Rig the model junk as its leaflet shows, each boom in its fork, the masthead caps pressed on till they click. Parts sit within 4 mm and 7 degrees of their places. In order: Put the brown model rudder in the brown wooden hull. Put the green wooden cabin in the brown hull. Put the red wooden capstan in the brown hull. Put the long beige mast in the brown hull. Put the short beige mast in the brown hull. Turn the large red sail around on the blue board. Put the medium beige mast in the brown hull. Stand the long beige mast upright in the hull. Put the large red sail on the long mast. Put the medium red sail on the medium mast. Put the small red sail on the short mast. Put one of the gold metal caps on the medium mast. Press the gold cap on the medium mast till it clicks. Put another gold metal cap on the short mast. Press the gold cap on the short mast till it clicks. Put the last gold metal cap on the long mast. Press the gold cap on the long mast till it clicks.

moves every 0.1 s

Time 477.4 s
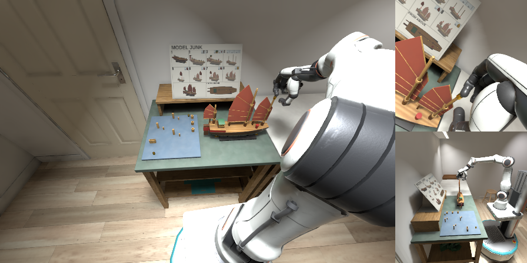C545 R592592396498600508494492600012t524543654i524591658m509562605r486557594l469555585e536527277 E492547

R499499499
R499497499
R500496499i500501500
R500496500i500499498
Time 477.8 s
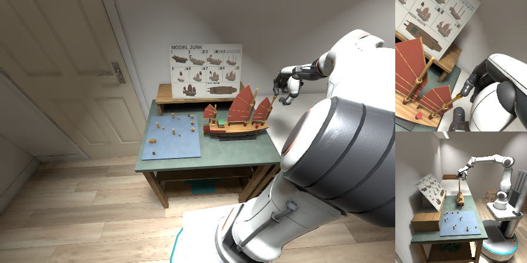C546 R592591396498600507494493600014t524542654i524593659m509562605r486557594l469555585e536527277 E492547

Ri500498498
hold
Ri500498499
R500498499
R500490499
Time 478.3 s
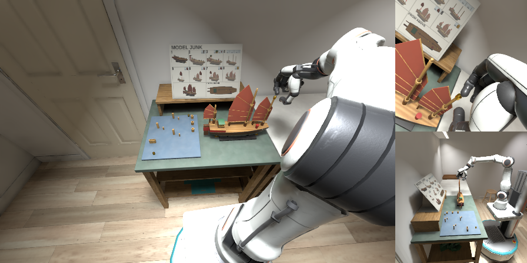C546 R592590396498600507494493600012t524542654i524591657m509562605r486557594l469555585e536527277 E492547

R499480499
R499469499
R499461499
R500456499
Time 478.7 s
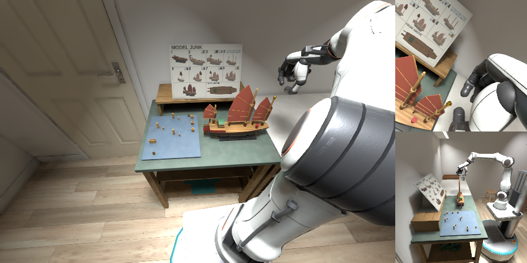C546 R592576396499600507494493600012t524542654i524591656m509562605r486557594l469555585e537527277 E492547

R500455499
R500455499
R499456499
R499456500
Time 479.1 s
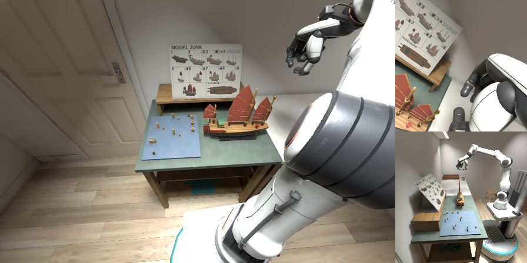C546 R592556396499600507494493600012t524542654i524591656m509562605r486557594l469555585e539527280 E492547

R499456500
R496455501499500501500
R491458503498501501500
R478479511495504503500
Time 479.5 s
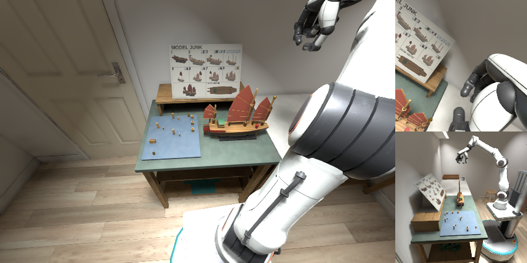C546 R589537397498600505496495600012t524542654i524591656m509562605r486557594l469555585e545529288 E492547

R465506519492506506500
R459523522490507506500
R460529520491507505500
R460531516492506504500
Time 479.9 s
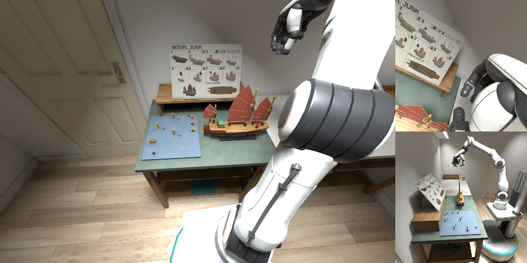C546 R572548405490599491507509599012t524542654i524591656m509562605r486557594l469555585e543530294 E492547

R460531513493506503500
R459530512493506502500
R459530510493506502500
R458531508494506501500
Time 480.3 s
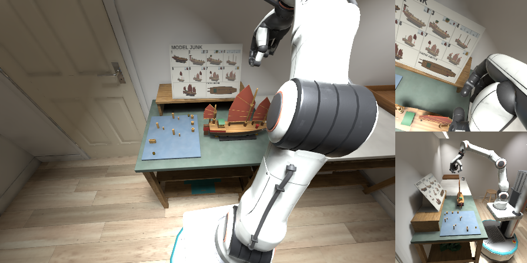C546 R553562410485597481516521596012t524542654i524591656m509562605r486557594l469555585e539530295 E492547

R457531505495506500500
R457530503495505499500
R457530502496505498500
R457530500496505498500
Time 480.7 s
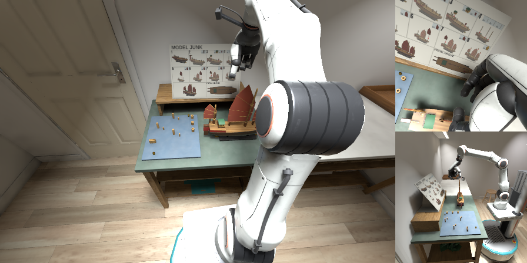C546 R534576411486596475524528593012t524542654i524591656m509562605r486557594l469555585e534529294 E492547

R457529497497505498500
R456530495498504497500
R457530493498504496500
R457530491499504496500
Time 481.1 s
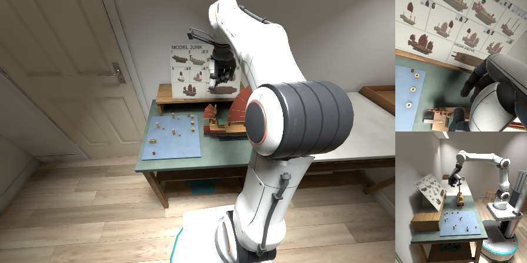C546 R515589409490595472532530590012t524542654i524591656m509562605r486557594l469555585e530529293 E492547

R458529490500503496500
R458528487501503496500
R457529484501502496500
R458528482502502496500
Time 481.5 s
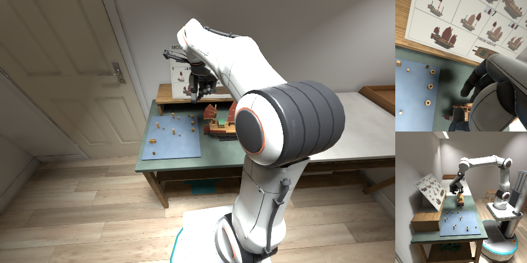C546 R496602403495596473538527589012t524542654i524591656m509562605r486557594l469555585e526529291 E492547

R459528481503501497500
R460527479504501497500
R461527477504500497500
R460527475504499498500
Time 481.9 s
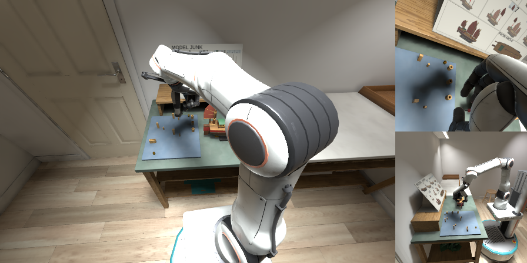C546 R478615394501598479540519590012t524542654i524591656m509562605r486557594l469555585e523528288 E492547

R462527473505499498500
R463526471506498499500
R464525469506497500500
R466524467506497500500
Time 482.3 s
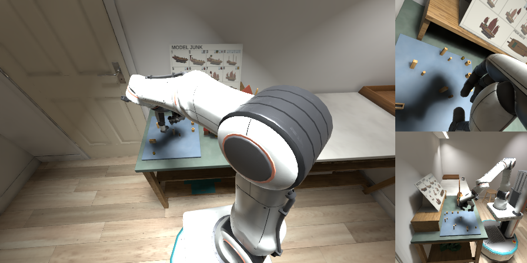C546 R462627382504599489537509592012t524542654i524591656m509562605r486557594l469555585e520528285 E492547

R467524466506497501500
R469523464506496502500
R471523463506495503500
R475526467505495503500
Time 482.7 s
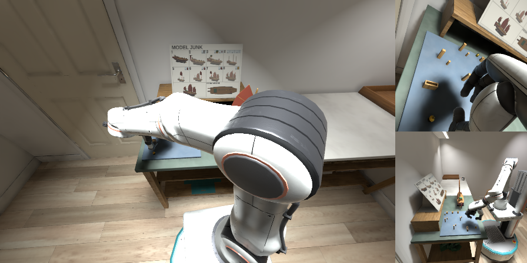C545 R448638367503600499531500595012t524542654i524591656m509562605r486557594l469555585e518528282 E492547

R482528475504496502500
R490525486
R497519495
R500510499
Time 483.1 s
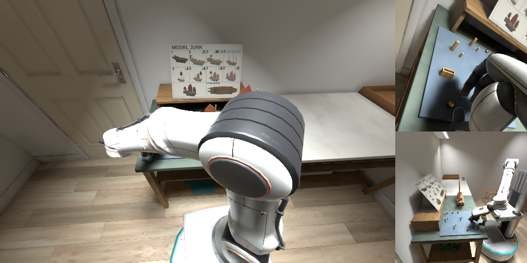C545 R444648362502600502529497596012t524542654i524591656m509562605r486557594l469555585e514529282 E492547

hold
R501499500500499501500
hold
hold
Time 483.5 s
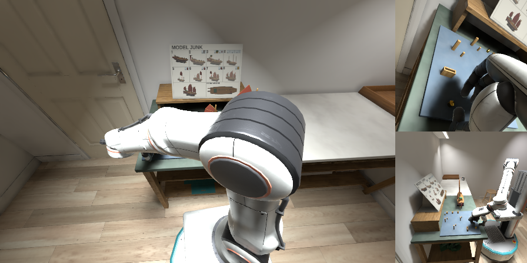C545 R443648362501600502528498596012t524542654i524591656m509562605r486557594l469555585e514529282 E492547

hold
hold
R502499500
hold
hold
R501499500
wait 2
R498504502
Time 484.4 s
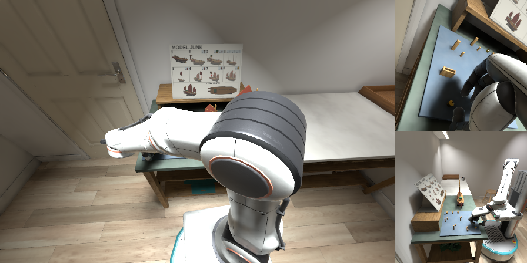C545 R444648362501600502528498596012t524542654i524591656m509562605r486557594l469555585e514529282 E492547

R496509503
R497513503
R498514501
R500512500
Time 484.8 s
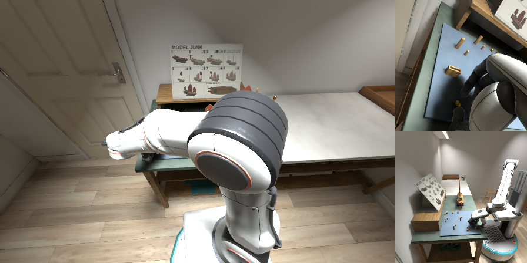C545 R442653363502600502528498596012t524542654i524591656m509562605r486557594l469555585e510530285 E492547

R501508500
R501503500501501501500
hold
R501499499500500500500
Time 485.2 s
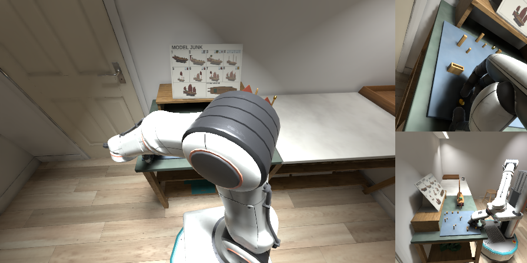C545 R442656363501600503529497596012t524542654i524591656m509562605r486557594l469555585e509531286 E492547

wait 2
Rt500502500i500497500
Rt500504500i500495500
hold
Rt500503500i500495500
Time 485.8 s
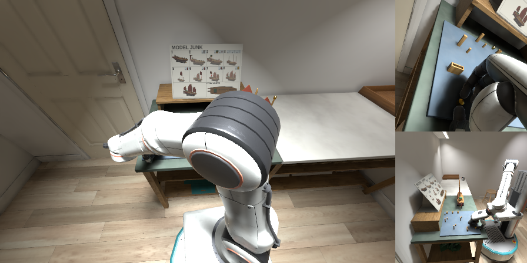C545 R442656363501600502528497596007t524546654i525587657m509562605r486557594l469555585e509531286 E492547

Rt500502500i500495500
Rt500502500i501495500
Rt500503500i501494499
Rt500504500i501494499
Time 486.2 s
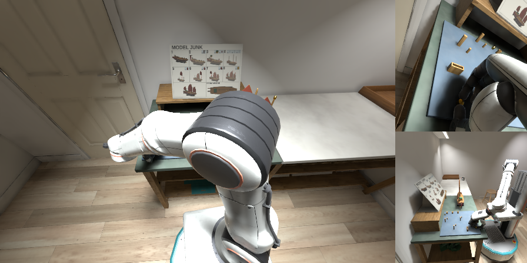C545 R442656363501600502528497596002t524548654i526582657m509562605r486557594l469555585e509531286 E492547

Rt500504500i500495500
Rt501500499i500499499l501500499
Rt501502498i501497498m500500498r500500498l501501497
R501500500t501504497i501495496m500500495r500500496l501501496
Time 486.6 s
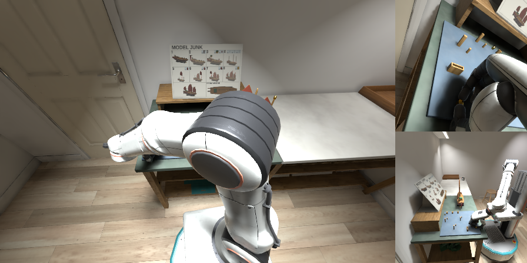C545 R442656363501600502528497596001t525549654i526580657m509562605r486557593l470555584e509531286 E492547

Rr500500496l501501496
Rt500506498i500495498m500500495r500500496l501501496
Rm500500496r500500496l501501497
Rm500500496r500501496l500501497
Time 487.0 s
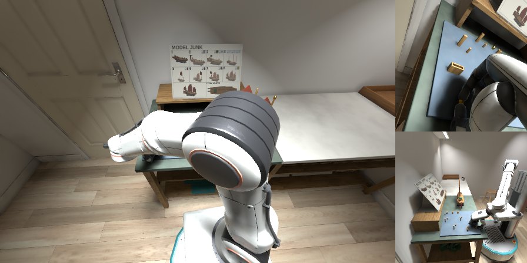C545 R442656363501600502528497596000t524550654i526579656m509562598r486557588l470557579e509531286 E492547

Rm500500496r500501496l500501497
R501498500m500500496r500501496l500501497
R501491500i501494497m500500496r500501496l500501497
R501484500m500500496r499501496l500501497
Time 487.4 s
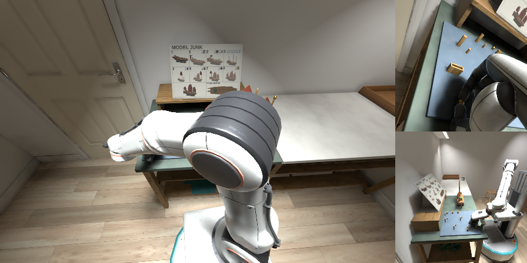C545 R442654363501600502528497596000t524550654i526579656m509562593r486558583l470558575e510530285 E492547

R501482499
R501484499m500502498r499502498l500501498
R501491499
hold
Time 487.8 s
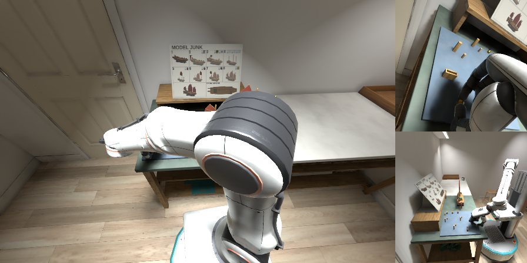C545 R442648363501600503528497596000t524550654i526579656m509564590r485560580l469560572e513529283 E492547

R500499500
hold
R501499500m500500499l501500502
hold
Rr500501499
Rl501499501
hold
